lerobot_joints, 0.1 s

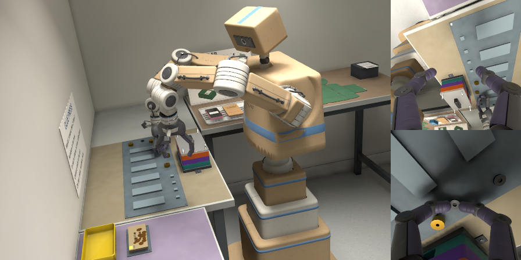R joints 111 17 -122 80 -67 21 -79, 468 -216 8, 0 0 -100, -63 -78 0, 11, tips 0 -16 130, 0 12 131. L joints 134 24 -121 86 -69 47 -42, 430 198 182, -6 -23 -97, 96 -27 0, 68, tips 0 43 146, 0 -42 147. Torso joints 395. Base. Camera 509 1498 810, -11 -92 -39, -98 17 -12
{"right_j1.pos": 110.7, "right_j2.pos": 16.7, "right_j3.pos": -121.7, "right_j4.pos": 79.7, "right_j5.pos": -66.6, "right_j6.pos": 20.9, "right_j7.pos": -78.5, "right_grip.pos": 8, "right_thumb_x.pos": 0.0, "right_thumb_y.pos": -15.5, "right_thumb_z.pos": 130.3, "right_index_x.pos": 0.0, "right_index_y.pos": 11.8, "right_index_z.pos": 130.6, "left_j1.pos": 134.2, "left_j2.pos": 24.3, "left_j3.pos": -120.7, "left_j4.pos": 86.1, "left_j5.pos": -68.6, "left_j6.pos": 47.3, "left_j7.pos": -42.4, "left_grip.pos": 54, "left_thumb_x.pos": 0.0, "left_thumb_y.pos": 42.7, "left_thumb_z.pos": 145.9, "left_index_x.pos": 0.0, "left_index_y.pos": -41.8, "left_index_z.pos": 146.7, "t1.pos": 394.6, "forward.pos": 0.0, "left.pos": 0.0, "turn_left.pos": 0.0}

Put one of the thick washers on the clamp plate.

{"right_j1.pos": 113.3, "right_j2.pos": 16.9, "right_j3.pos": -121.0, "right_j4.pos": 80.1, "right_j5.pos": -68.5, "right_j6.pos": 22.9, "right_j7.pos": -78.9, "right_grip.pos": 0, "right_thumb_x.pos": 0.0, "right_thumb_y.pos": -11.6, "right_thumb_z.pos": 128.4, "right_index_x.pos": 0.0, "right_index_y.pos": 5.8, "right_index_z.pos": 127.8, "left_j1.pos": 134.2, "left_j2.pos": 24.4, "left_j3.pos": -120.7, "left_j4.pos": 86.1, "left_j5.pos": -68.6, "left_j6.pos": 47.3, "left_j7.pos": -42.4, "left_grip.pos": 55, "left_thumb_x.pos": 0.0, "left_thumb_y.pos": 43.3, "left_thumb_z.pos": 146.0, "left_index_x.pos": 0.0, "left_index_y.pos": -42.1, "left_index_z.pos": 146.7, "t1.pos": 394.6, "forward.pos": 0.0, "left.pos": 0.0, "turn_left.pos": 0.0}
